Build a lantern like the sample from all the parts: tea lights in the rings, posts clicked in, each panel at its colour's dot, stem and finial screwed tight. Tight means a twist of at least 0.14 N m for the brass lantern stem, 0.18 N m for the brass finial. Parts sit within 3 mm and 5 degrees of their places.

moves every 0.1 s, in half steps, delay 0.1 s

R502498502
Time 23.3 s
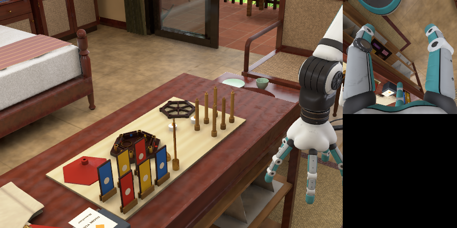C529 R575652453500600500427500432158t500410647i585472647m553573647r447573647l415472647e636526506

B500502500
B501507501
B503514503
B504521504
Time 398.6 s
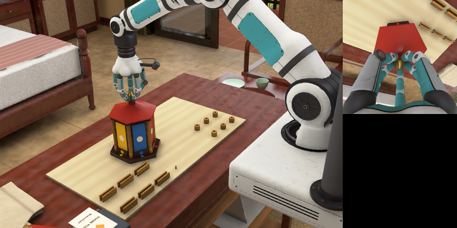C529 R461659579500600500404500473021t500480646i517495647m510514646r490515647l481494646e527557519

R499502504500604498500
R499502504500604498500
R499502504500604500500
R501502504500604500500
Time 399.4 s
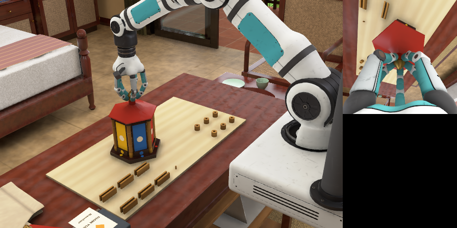C529 R461659579500600500474500597021t500480646i517495647m510514646r490515647l481494646e527558519

R500502502498604498500r513478484l520508487
R498502502500604500500
R498502502500604500500
R498502502500602500500
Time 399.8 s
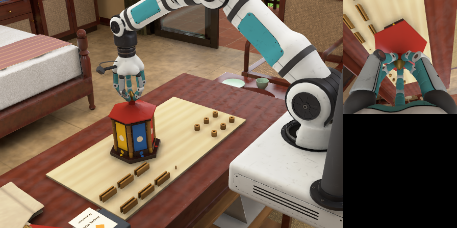C529 R461659579500600500551500586021t500480646i518495647m510514646r490515647l481494646e527558519

R498502502500604500500
R498500502500604500500
R498500502500604500500
R498500502500604500500
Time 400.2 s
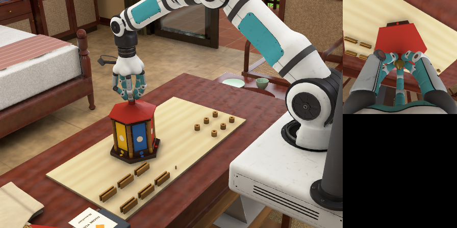C529 R461659579500600500599500515021t500480646i518495647m510514646r490515647l481494646e527558519

R496500501500602500500
R496500501500590500500
R496500501500572500500
R495500503500542500500
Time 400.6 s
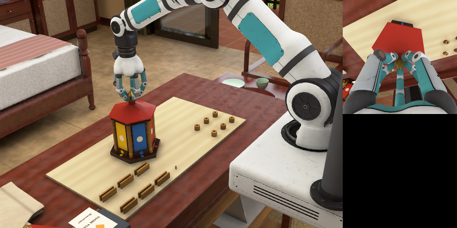C529 R461659579500600500587500450021t500480646i518495647m510514646r490515647l481494646e527557519

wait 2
Ri478507486m488485488r512479485l519508488
Rt500508496i489503494m494492495r506489494l510504495
Rt500499500i499500500m500499500r500499500l501500500
Ri500499500m501500500r500501500l499500500
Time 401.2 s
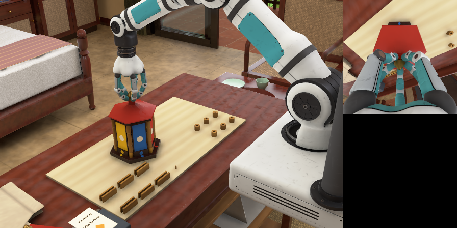C529 R461659579500600500584500445022t500480646i518495647m511515646r490516647l481494646e527558519

R497502504t500499500i500499500
Ri500500499m500500499r500500499l499500499
Rt500499499i501500499m500501499r499500499
Rt500496499i503499499m502503499r497503499l496499499
Rt500496500i504498499m502503499l497499500
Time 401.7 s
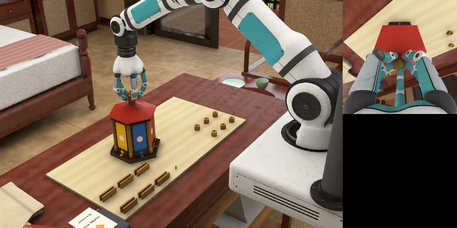C529 R461659579500600500584500445027t500477646i521494647m512517646r488518647l479493646e527557519

Rt500498500i503499500
Rt500500501i503499500m502503501r498502500
hold
Ri501499500
R497504504498480500500
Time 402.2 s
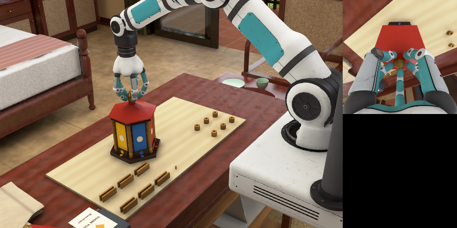C529 R461659579500600500584500445034t500475647i524493646m515520647r486521647l476493646e527557519

R497504504498450500500
R497504504500424500500
R495504503500406500500
R495502503500398500500
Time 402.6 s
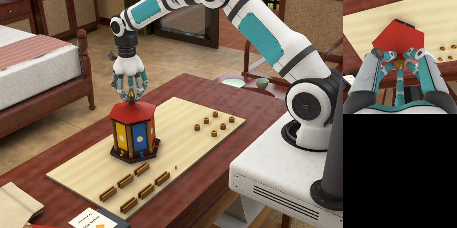C529 R461659579500600500599500485034t500475647i524492646m515520647r485521647l476493646e527558519

R497502504500396500500
R497502504500396500500
R497504504498396500500
R497504504498396500500
